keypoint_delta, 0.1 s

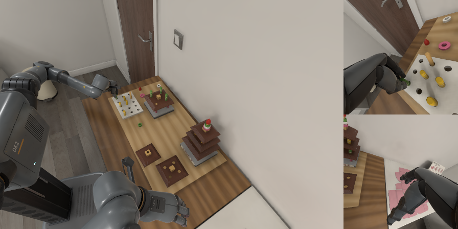R 6 570 104, 0 100 -1, 100 -1 -6, 96, tips 17 -13 122, 29 106 123, 6 107 125, -18 107 121. L -335 799 820, 0 100 2, 2 2 -100, 8, tips 16 -32 124, 24 -58 126, 6 -56 125, -13 -40 66. Base. Camera 1664, 4 77 64, 100 -5 0

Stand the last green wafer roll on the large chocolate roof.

R500500500 L500494500500500505500500496t500498499i500503499m500503500r500500499 B500500500
